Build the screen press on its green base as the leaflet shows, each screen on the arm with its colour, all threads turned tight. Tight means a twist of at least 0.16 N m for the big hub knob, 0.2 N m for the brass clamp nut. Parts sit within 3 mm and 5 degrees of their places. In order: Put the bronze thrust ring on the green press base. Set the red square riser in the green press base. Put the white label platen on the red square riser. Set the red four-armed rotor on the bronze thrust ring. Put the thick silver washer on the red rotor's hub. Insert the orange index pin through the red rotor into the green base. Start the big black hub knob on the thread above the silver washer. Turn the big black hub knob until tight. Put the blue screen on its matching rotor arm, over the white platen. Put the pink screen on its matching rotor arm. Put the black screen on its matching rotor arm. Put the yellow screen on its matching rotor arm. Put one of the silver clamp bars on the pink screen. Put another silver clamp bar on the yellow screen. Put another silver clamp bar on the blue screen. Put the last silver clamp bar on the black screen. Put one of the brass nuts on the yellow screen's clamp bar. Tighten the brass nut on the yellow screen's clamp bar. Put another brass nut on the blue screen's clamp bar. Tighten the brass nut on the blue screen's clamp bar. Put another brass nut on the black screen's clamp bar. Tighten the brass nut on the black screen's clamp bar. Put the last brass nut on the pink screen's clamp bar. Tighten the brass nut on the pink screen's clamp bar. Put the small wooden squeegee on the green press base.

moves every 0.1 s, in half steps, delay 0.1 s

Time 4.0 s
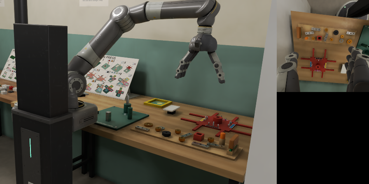C513 R569543537500600500414500551152t500408676i530590678m500590678r470590678e482487582

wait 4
Re501492504
hold
R500502500e502486506
Re500484506
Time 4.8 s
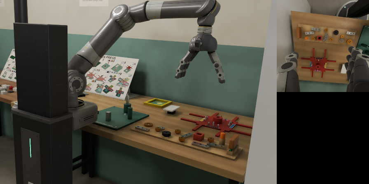C513 R569543537500600500414500551152t500408676i530590678m500590678r470590678e482486583

Re500482508
Re502484508
Re502482508
Re502480508
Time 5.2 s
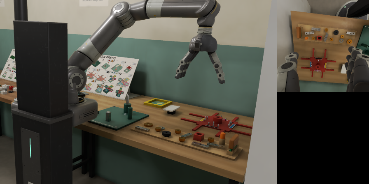C513 R569543537500600500414500551152t500408676i530590678m500590678r470590678e483482584

Re503478510
Re503476510
Re503474510
Re505474509
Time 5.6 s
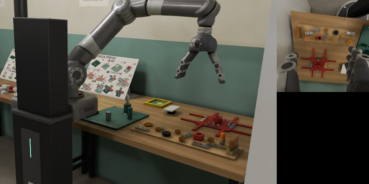C513 R569543537500600500414500551152t500408676i530590678m500590678r470590678e483478586

Re505472511
Re505472511
Re505472511
Re507472510
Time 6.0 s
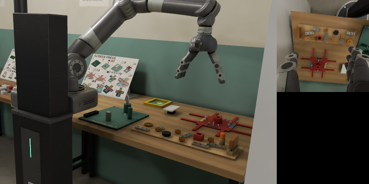C513 R569543537500600500414500551152t500408676i530590678m500590678r470590678e485472588

Re507472510
Re507472510
Re507472510
Re509472510
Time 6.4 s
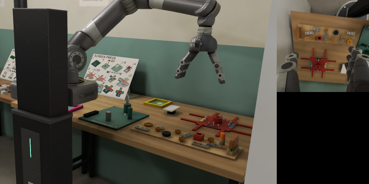C513 R569543537500600500414500551152t500408676i530590678m500590678r470590678e486465590

Re509472510
Re509472508
Re509472508
Re510474507
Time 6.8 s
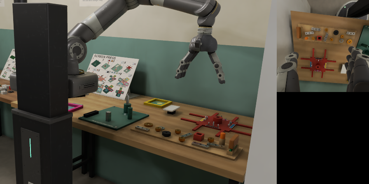C513 R569543537500600500414500551152t500408676i530590678m500590678r470590678e488459592

Re510474507
Re510474507
Re510474507
Re510474505
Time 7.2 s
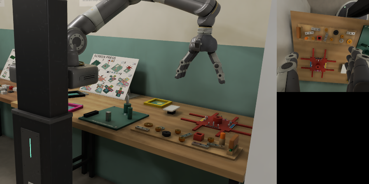C513 R569543537500600500414500551152t500408676i530590678m500590678r470590678e491453594

Re510476505
Re510478505
Re510478505
Re510478505
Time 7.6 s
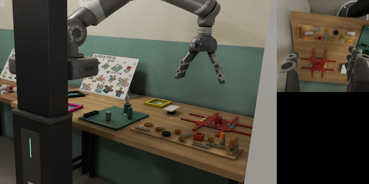C513 R569543537500600500414500551152t500408676i530590678m500590678r470590678e493448595

Re510478505
Re509476504
Re511478503
Re512478505
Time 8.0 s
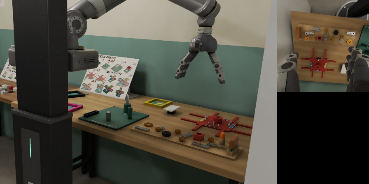C513 R569543537500600500414500551152t500408676i530590678m500590678r470590678e496443596

Re511478503
Re511478503
Re509480504
Re509482502
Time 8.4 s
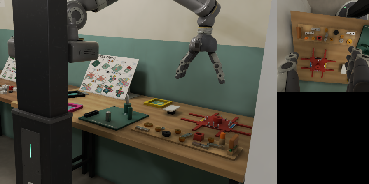C513 R569543537500600500414500551152t500408676i530590678m500590678r470590678e498439596

Re507486502
Re505488503
Re504488501
R500498500e504488501
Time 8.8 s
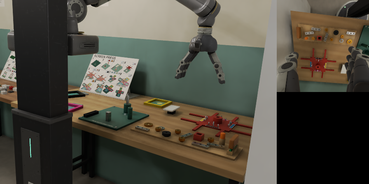C513 R569543537500600500414500551152t500408676i530590678m500590678r470590678e500436597

Re504490501
hold
Re502494501
hold
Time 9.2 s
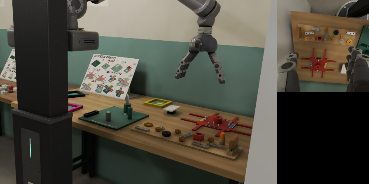C513 R569543537500600500414500551152t500408676i530590678m500590678r470590678e501434597

R500496500
hold
hold
hold
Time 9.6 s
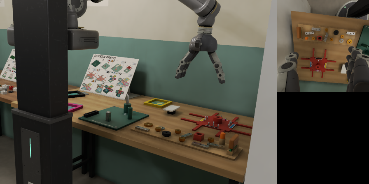C513 R569543537500600500414500551152t500408676i530590678m500590678r470590678e502433597

R500500500i500502499r500502499
Ri500510495r500510495
Ri500520490r500520490
Ri500523487r500523487
Ri500524484r500524484
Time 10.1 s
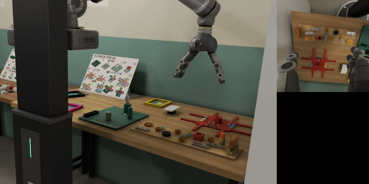C513 R569543537500600500414500551152t500408676i530600674m500590678r470600674e502433597

hold
Ri500509493r500509493
hold
hold
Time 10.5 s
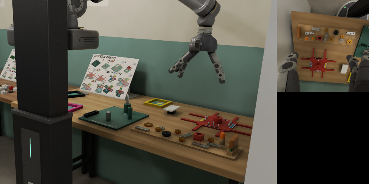C513 R569543537500600500414500551152t500407676i530624658m500590678r470624658e502433597

R482496509500484500500t500508500m500493500
R464500521500466500500t500512500m500488500
R450524529500450500500t500511500m500489500
R442554531500440500500t500509499m500490499
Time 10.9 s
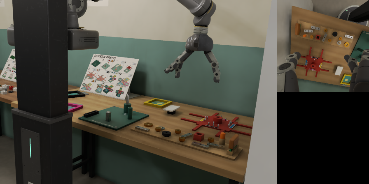C513 R564544540500600500406500535140t500417677i530623659m500580679r470623659e499430598

R441568532500436500500t500507499m500489499
R441570534500436500500t500507500m500489500
R439570534500436500500t500506500m500488500
R439570532500436500500t500507500m500488500
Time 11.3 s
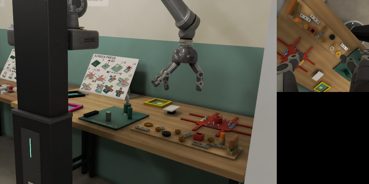C513 R551559547500600500401500486118t500425676i530623659m500567678r470623659e496426598

R441568532500438500500t500508500m500488500
R441570534500438500500t500508499m500488500
R441570534500436500500t500509499m500488498
R439568532500436500500t500509500m500488493
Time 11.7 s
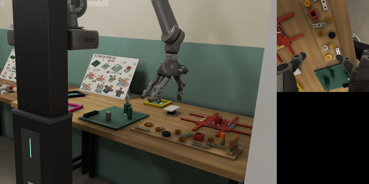C513 R537575555500600500420500440094t500434676i530623659m500552678r470623659e497425596

R442566531500438500500t500509500m500488487e527508465
R446564530500442500500t500510500m500487485e532512459
R453558524500448500500t500510500m500496493e533518455
R464550519500456500500t500510498m500497495e531522456
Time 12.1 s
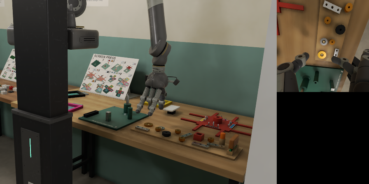C513 R525590561500600500455500411067t500444676i530623659m500534663r470623659e503427589

R470546517500462500500t500512491m500498498e520534496
R477546513500468500500t500512486m500498498e510548535
R486544510500476500500t500511485
R495530504500486500500t500509495i500501499m500494498r500501499
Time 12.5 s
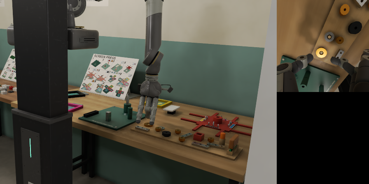C513 R519601564500600499481499402050t500460666i530623659m500533661r470623659e508435587

R500512500502494499500t500496505i500502498m500500499r500502498
Rt500498502m500501500r500502498
R500498500t500501495
Rt500505495i500502498m500498500r500502498
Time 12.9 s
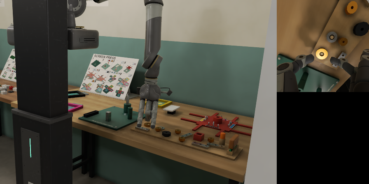C513 R518603565500600500486500401047t500462664i530622659m500532660r470622659e508439591

Rt500498499m500501500
Rt500501499m500497499
Rt500501498i500504496m500501500r500504496
Ri500504496
hold
Ri500504496
hold
R501512502
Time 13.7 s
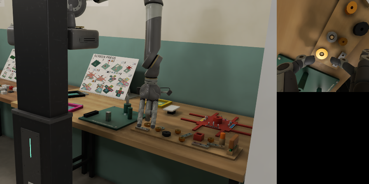C513 R519603565500600500486500401043t500465658i530622660m500532660r470622659e508439591

R501530504
R501536502
R501530502
R500516500
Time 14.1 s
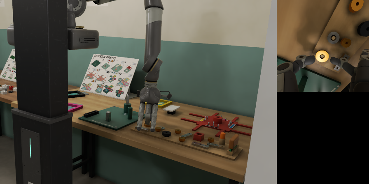C513 R519608565500600500486500401043t500465658i530622660m500532660r470622660e509445593

R500506500
hold
Rt500503500i500503497m500499500r500503497
Rt500506500m500495500
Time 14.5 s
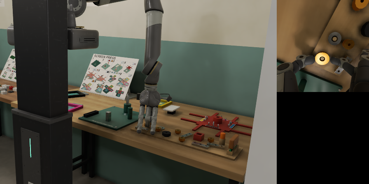C513 R519611565500600500486500401043t500465658i530622660m500532660r470622660e510447594

Rt500506500
Rt500505500m500496500
Rt500499500m500496500
Rt500499499i500503497m500498499r500503497
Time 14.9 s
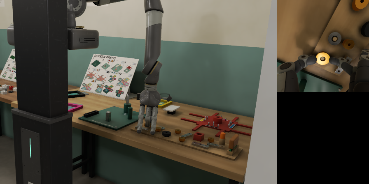C513 R519611565500600500486500401034t500470658i530621660m500527660r470621660e510447594

Rt500501498i500501499m500495498r500501499
R500496500i500499501m500497499r500499501
R500492500t500503499i500498502m500496499r500498502
R500488500t500504499i500498502m500496499r500498502
R498484501i500496503m500495498r500496503
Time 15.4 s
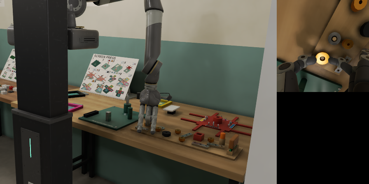C513 R519609565500600500486500401033t500470657i530618663m500526659r470619662e510446594

R498478501t500505499i500495503m500494498r500495504
R500476500i500496503m500492497r500496503
R500482500t500506498i500498501r500497502
Ri500499500m500491497r500497502
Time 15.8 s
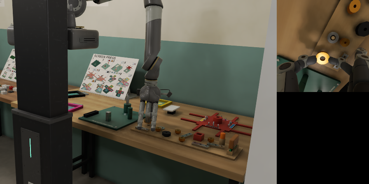C513 R519605565500600500486500401032t500470658i530610669m500526660r470612667e509442592

Rr500497502
Ri500502499r500496503
hold
R492478509498496501500e491476498
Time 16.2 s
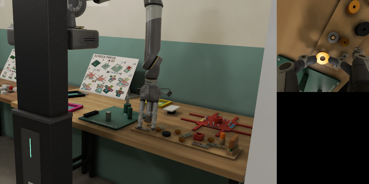C513 R519605565500600500486500401032t500470658i530605672m500526660r470608670e508441592

R484450523498490501500r500500499e475444499
R472438546500486500500e457434517
R456442565500482500500r500500499e445436533
R449446577500480500500r500494503e440440536
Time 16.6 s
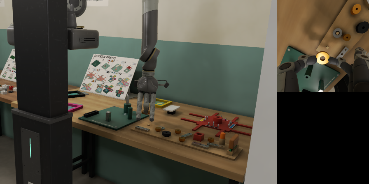C513 R514594572500600500494500400032t500471658i530608671m500526660r470607670e503431594

R447450582500480500500r500492505e439442528
R446452580500480500500r500492504e444444514
R448452580500478500500e448444500
R452460572500482500500e448456509
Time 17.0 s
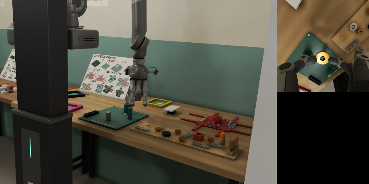C513 R502583590501600500510499400032t500471658i530608671m500526660r470598675e489418600

R458470562501484502500m500491496r500497501e441472532
R462476557501486502500e430482547
R469494544501490502500e456496536
R478516531500492500500e492514523
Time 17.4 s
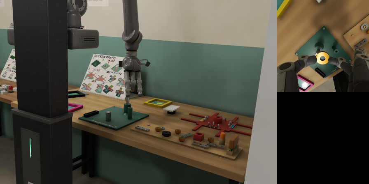C513 R493576604501600500521500402032t500470658i530608671m500526660r470595676e475410606

R492518515500494500500
R499508504
hold
hold
